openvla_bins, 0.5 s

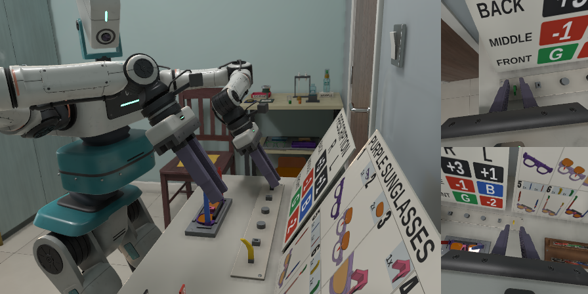R -6 84 695, 55 83 13, -24 30 -92, 27. L 152 93 1037, 53 84 13, -24 30 -92, 27. Base. Camera 438, -6 -95 -29

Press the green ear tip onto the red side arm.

128 128 128 128 128 128 53 128 128 128 129 128 128 0 128 128 128
